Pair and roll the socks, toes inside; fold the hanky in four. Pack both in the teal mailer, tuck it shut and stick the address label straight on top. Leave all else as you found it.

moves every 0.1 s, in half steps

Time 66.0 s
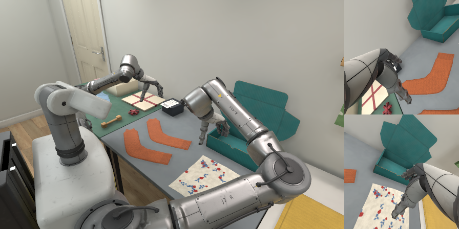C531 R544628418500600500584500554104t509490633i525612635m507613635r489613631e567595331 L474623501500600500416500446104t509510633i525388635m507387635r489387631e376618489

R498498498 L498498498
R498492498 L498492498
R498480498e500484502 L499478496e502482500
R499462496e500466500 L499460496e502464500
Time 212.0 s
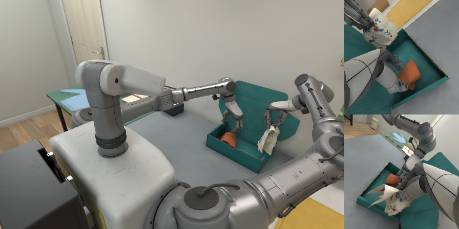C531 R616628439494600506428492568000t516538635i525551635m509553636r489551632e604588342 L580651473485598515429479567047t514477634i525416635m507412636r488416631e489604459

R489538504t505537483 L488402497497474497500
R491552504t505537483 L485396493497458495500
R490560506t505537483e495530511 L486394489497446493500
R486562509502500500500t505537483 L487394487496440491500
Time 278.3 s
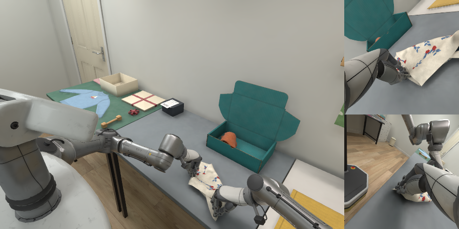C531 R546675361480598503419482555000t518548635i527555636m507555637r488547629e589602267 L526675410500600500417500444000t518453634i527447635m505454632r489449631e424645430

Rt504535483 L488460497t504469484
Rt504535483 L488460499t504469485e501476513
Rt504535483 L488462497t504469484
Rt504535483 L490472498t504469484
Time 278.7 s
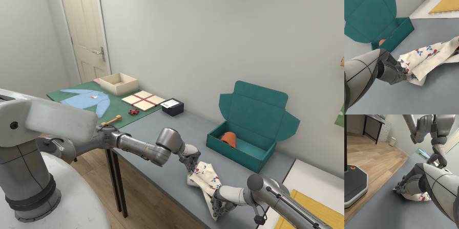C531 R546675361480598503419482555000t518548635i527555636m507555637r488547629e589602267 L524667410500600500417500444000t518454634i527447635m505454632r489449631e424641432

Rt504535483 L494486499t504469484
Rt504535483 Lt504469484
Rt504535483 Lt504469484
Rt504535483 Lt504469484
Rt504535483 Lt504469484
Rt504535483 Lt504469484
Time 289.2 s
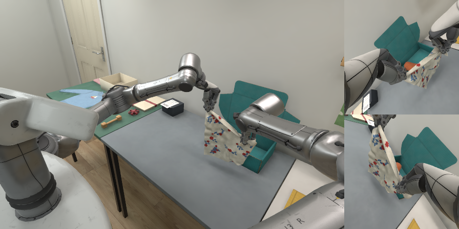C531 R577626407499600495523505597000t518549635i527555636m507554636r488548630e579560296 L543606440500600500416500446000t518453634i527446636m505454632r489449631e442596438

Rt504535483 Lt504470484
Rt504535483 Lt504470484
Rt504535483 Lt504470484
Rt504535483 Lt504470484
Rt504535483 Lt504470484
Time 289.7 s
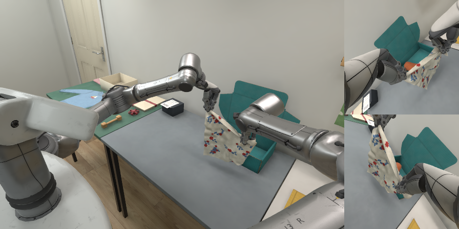C531 R577626407499600496523505597000t518549635i527555636m507554636r488548630e579560296 L543606440500600500416500446000t518453634i527446636m505454632r489449631e442596438

Rt504535483 Lt504470484
Rt504535483 Lt504470484
Rt504535483 Lt504470484
R504520499t504535483 L499514504t504470484
R509546504t504535483 L502540509t504470484
R509566504t504535483 L503560507t504470484
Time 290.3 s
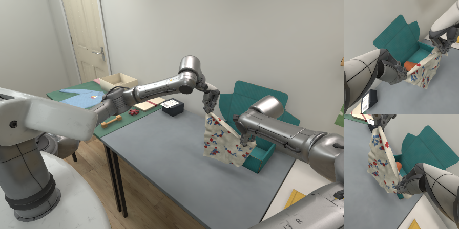C531 R578628408499600496523505597000t518549635i527555636m507554636r488548630e579563297 L543609440500600500416500446000t518453634i527446636m505454632r489449631e442598438

R503568497t504535483 L496564501t504470484
R489564483t504534483 L484558488t504470484
R478558470t504534483 L471554475t504470484
R470556462498500500500t504534483e509524490 L463552465498500502500t504470484e470534505
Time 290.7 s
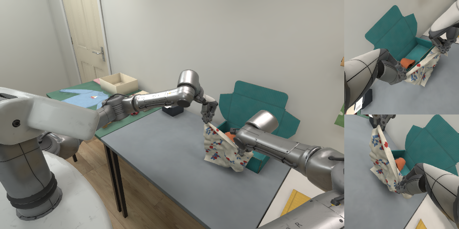C531 R576643406499600495523505597000t518549635i527555636m507554636r488548630e582569297 L542623439500600500416500446000t518453634i527446636m505454632r489449631e439607439

R466554459496500501500t504534483 L459552462497500503500t504470484
R466552459t504534483 L459552462497500503500t504470484
R466552459494502501500t504534483 L458554462497500505500t504470484
R465552457494502501500t504534483 L456552459497500505500t504470484
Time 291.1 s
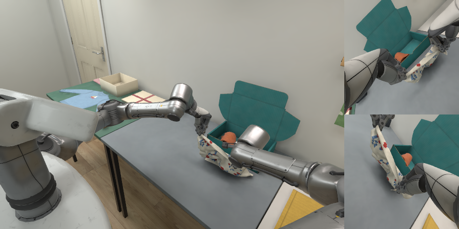C531 R569653399499600493523507597000t518549635i527555636m507554636r488548630e583574294 L534635431498600499416498446000t518453634i527446636m505454632r489449631e432614440

R464550459496500501500t504534483 L456552457497500505500t504470484
R465552457496500501500t504534483 L456552457495500505500t504470484
R465550457494500501500t504534483 L456552457495500505500t504470484
R464550459493500503500t504534483e504526499 L456554459497500505500t504470484
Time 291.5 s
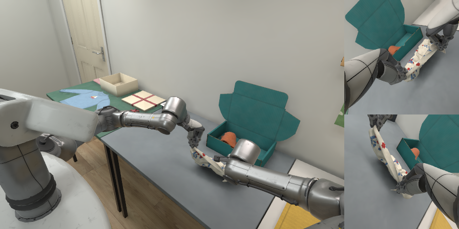C531 R563662392498600491523510597000t518549635i527555636m507554636r488548630e585580291 L527644423495600497416494446000t518453634i527446636m505454632r489449631e427622439

R466548461t504534483 L456552459497500505500t504470484
R471542465496502501500t504534483 L458550460497500505500t504470484
R476534470t504534483 L460548460497500505500t504470484
R482524479496500499500t504534483 L463548465497500505500t504470484
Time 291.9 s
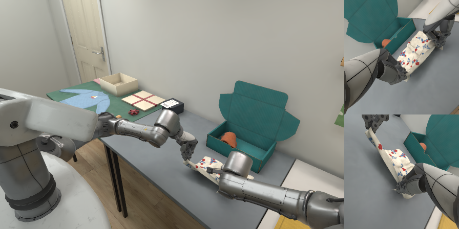C531 R555671384497599488523513596000t518549635i527556636m507554636r488548630e586585290 L518656414492600495416490446000t518453634i527446636m505454632r489449631e422629438

R487520485t504534483 L464546467t504470484
R492514488t504534483 L464542467497502503500t504470484
R494510490t504534483 L464542467497502505500t504470484
R495506493t504534483 L466540468497500505500t504470484
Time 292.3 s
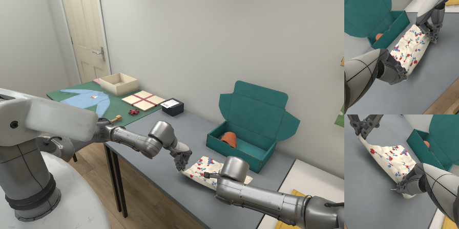C531 R553674382497599487523514596000t518549635i527556636m507554636r488548630e587587290 L511666407489599493416487447000t518453634i527446636m505454632r489449631e418635436

R495506493t504534483 L466540468497500505500t504470484
R497506493t504534483 L464542467t504470484e481522492
R497506495t504534483 L466542468497500503500t504470484
R499504496t504534483 L472530477497500503500t504470484
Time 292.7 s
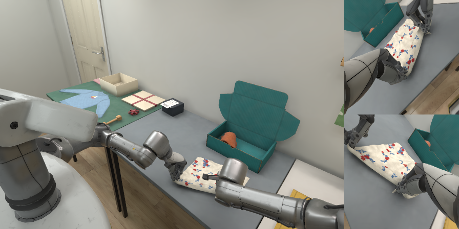C531 R552676381497599487522514596000t518549635i527556636m507554636r488548630e587588290 L505674401487599491417484447000t518453634i527446636m505454632r489449631e414640434

Rt504534483 Lt504470484
Rt504534483 Lt504470485
Rt504534483 Lt503470485
Rt504534483 L494500499t503470485
R505498497t502524490i495487495m499497497r500506501 L493500496t501480491i495513495m501497501r500493502
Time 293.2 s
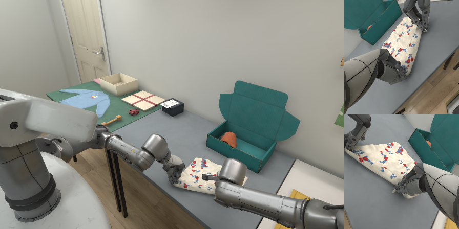C531 R552676381497599487522514597000t518549635i527556636m507554636r488548630e587589290 L504676399486599490417483447000t518452634i527445636m505454632r489449631e414641434

R503496495t497492500i499510502m500520502r500528504 L491498496t496511501i499487502m501475506r500478504
R500492492t493461500i499536501m500539500r500546502 L489494493t494536501i501463501m501457505r500459502
R498490491t493458500i498542499m500541499r501538500 L489490493t493541501i499462500m501455503r500460499
R494484492t494465499i499531498m499529497r501522498 L490484491t494538499i499467497m501471499
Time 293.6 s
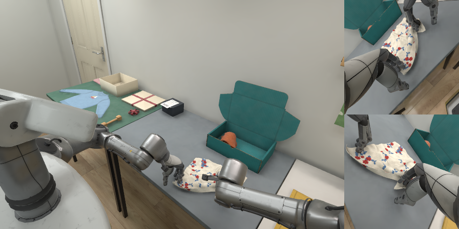C531 R552675380497599487523514596048t514521636i527584638m507587637r488589633e587588289 L503675399486599490417483447047t513479636i527416639m506416637r488412634e413641434

R492478492t497480497i498516497r500512498 L492478492t497519498i497484497m500484498r500487497
R492466492t499491499m500504500 L494466492t499508499
R493452494t499495499i499503499e497460497 L495452495i499498499m500496499
R505436489504512499500e498458481 L506442512503500497500
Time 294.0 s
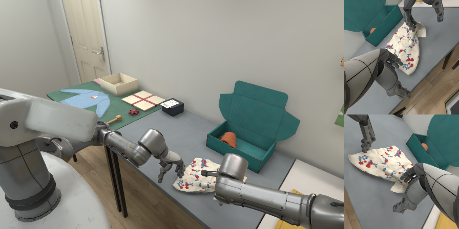C531 R551668379497599487523514596081t511502634i525600635m506600635r488600631e587583287 L501669397486599490417483447082t511498634i525400636m506401635r488400631e414638435

R521426480511530496500e503468460 L520442537506498491500
R531422472516540493500e503476449 L530444556509496488500t500499500
R531422470518544492500e500474455 L531446561509496488500
R521444478513532495500 L529446560509496486500
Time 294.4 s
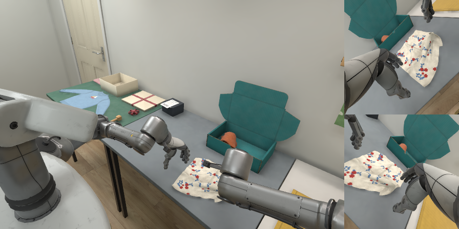C531 R556653375499600498547503588082t511502634i525600635m507600636r488600631e587577278 L507657408493600495417492445081t511498634i525400635m506400635r488399631e415631438

R508472492505514497500 L529446560509496486500
L521462542507498489500
L510482519
hold
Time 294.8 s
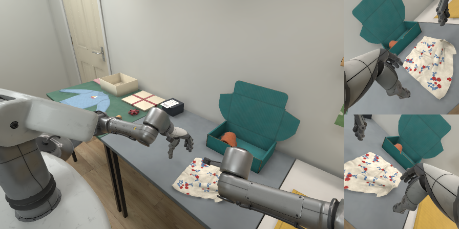C531 R558650374500600500552500585082t511502634i525600635m507600636r488600631e587575276 L512650417500600499418500443081t511498634i525400635m506400635r488399631e414627439

hold
hold
hold
R501504504491478502500t500503500i500496500m500498499r500497500
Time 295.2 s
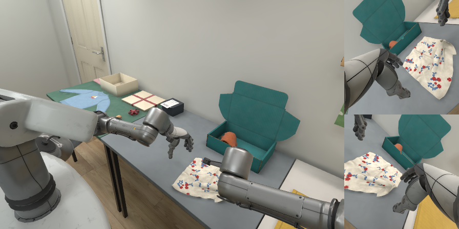C531 R557650374500600499551501586082t511502634i525600635m507600636r488600631e587575276 L512650417500600500418500443081t511498634i525400635m506400635r488399631e414627439

R505510507485456503500t501507500i500493500m500494499r500494500
R508512510481446504500t502510500i500490500m500491499r500491500
R508512510480446506500t502511500i500489500m500490500r500490500
R506514512480446506500t502511500i500489500m500489500r500489500
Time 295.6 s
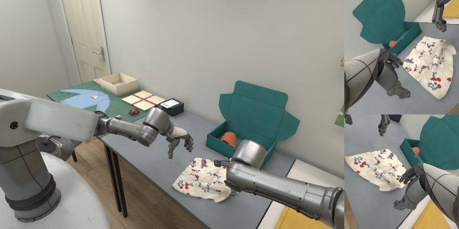C531 R559653375500599486520514597063t512512634i525590635m507592635r488592631e586571278 L512650416500600500418500443081t511498634i525400635m506400635r488399631e414627439

R504516511483446504500t502510500i500494500m500489500r500489500e489474540
R502518511493448505500t500503500i500495500m500495500r500495500e493488531
R502518511505448505500t500502500i500496500m500496500r500496500e501510515
R502526509515448506500t500498500i500500501m500501500e508530502
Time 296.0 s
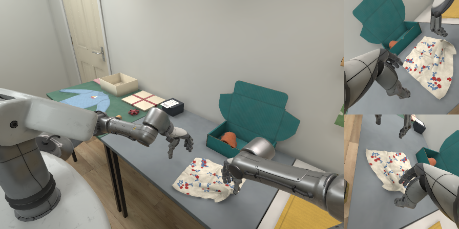C531 R560657378503598482477518596046t513519634i525581635m507582635r488582631e585569283 L512650417500600500418500443081t511498634i525400635m506400635r488399631e414627439

R502530509521448507500t500507499i500497500m500498500e509534496
R502534509524448510500t500500501i500499500m500499500
R500532508524452510500t500500501m500500501
R499520506517470506500t500509499i500494499m500497500 L498498500
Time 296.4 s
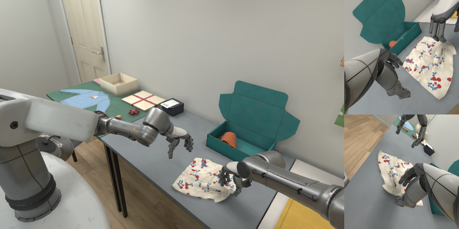C531 R560664381500600499445501584045t514520634i525580635m507582635r488581631e587577282 L512650417500600500418500443081t511498634i525400635m506400635r488399631e414627439

Rt500501500i500499500m500499500
hold
hold
R498514498t500501500i500499500m500499500r500498500
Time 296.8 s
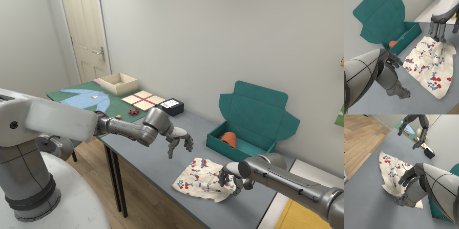C531 R560664381500600500444500583041t514522634i525579635m507580635r488581631e587579281 L512650417500600500418500443081t511498634i525400635m506400635r488399631e414627439

R501532496t501505500i500495500m500496500r500495500
R501540496
R498536498t501505500i500496500m500496500r500495500
R497536497t501504500i500495500m500496500r500495500e500520516
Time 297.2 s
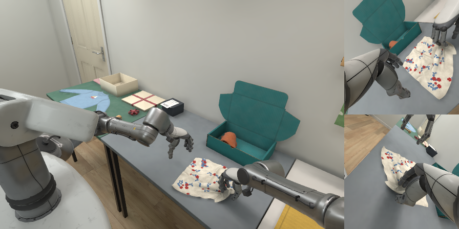C531 R560673381500600500444500583031t515528634i525574635m507576635r488575631e588584282 L512650417500600500418500443081t511498634i525400635m506400635r488399631e414627439

R498534498t501504500m500496500r500495500e500520516
R498522498t501504500i500495500m500496500r500495500e500514510
Rt501504500i500496500m500496500r500495500
Rt501504500i500496500m500496500r500495500
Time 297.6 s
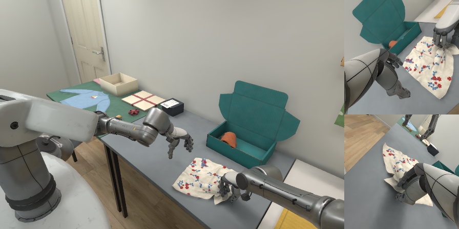C531 R560677380500600500444500583021t516532634i525567635m507571635r488569631e588586284 L512650417500600500418500443081t511498634i525400635m506400635r488399631e414627439

Rt501504500i500496500m500496500r500495500
R498498498t501504500i500496500m500496500r500495500
Rt501504500i500496500m500495500r500495500
Rt501504500i500495500m500495500r500495500
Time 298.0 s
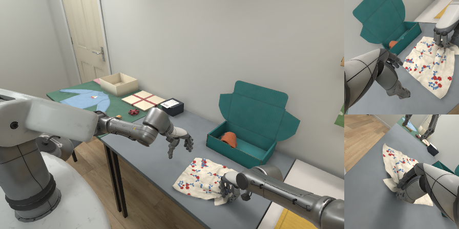C531 R560677380500600500444500583011t516537634i525563635m507565635r489563631e588586284 L512650417500600500418500443081t511498634i525400635m506400635r488399631e414627439

Rt501504500i500495500m500495500r500495500
Rt501504500i500495500m500495500r500495500
R497496497500498500500t501504500i500495500m500495500r500495500
R497482487500488500500t501504500i500495500m500495500r500495500
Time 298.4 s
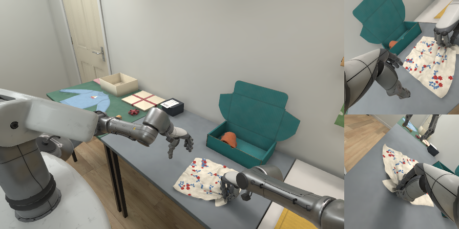C531 R560676380500600500443500582000t517542634i525557636m507559635r489556632e588586283 L512650417500600500418500443081t511498634i525400635m506400635r488399631e414627439

R497468477500478500500t501504500i500495499m500495500r500494500
R495464468500474500500t501504500i500495499m500495500
R492470463500470500500t501505500m500494500
R493482457498466500500t501506500m500495500
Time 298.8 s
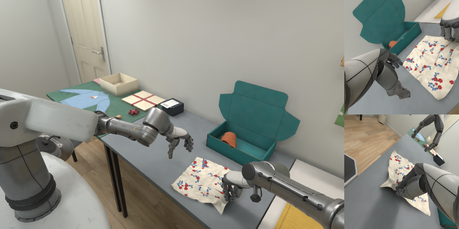C531 R560670374500600501428500569000t517544635i525554636m507554636r489551632e588585278 L512650417500600500418500443081t511498634i525400635m506400635r488399631e414627439

R494494455498464500500t501507500
R495506460498468502500t502514495i498493497m499496497e502514492
R496516464500472502500t503527488i496485493m499491495
R496524474500480500500t505536481i494479490m499488493
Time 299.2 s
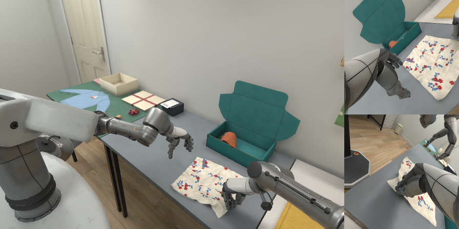C531 R559672366500600501414500552000t518548634i529552635m506552635r489551632e589588275 L512650417500600500418500443081t511498634i525400635m506400635r488399631e414627439

R498526483498488500500t500499499i498501500m500502500r500504500
R498518491t499496501
hold
Rt501509497i497491497m501502501
Rt500508497
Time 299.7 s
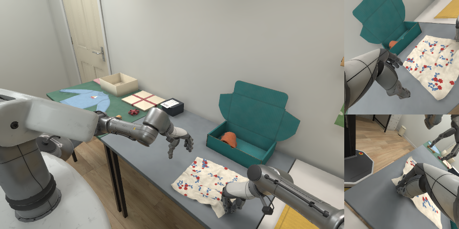C531 R559675364500600500413500549000t518550634i526558637m506550633r488555632e589590275 L512650417500600500418500443081t511498634i525400635m506400635r488399631e414627439

Rt500505498i498492497m500502501
Rt499499500i498495498m500504501
Rt499500500i498495498
Rt500507497i497491496m500502500
Rt501513495i497488495m500500501
Rt501514494i497487495m500499500
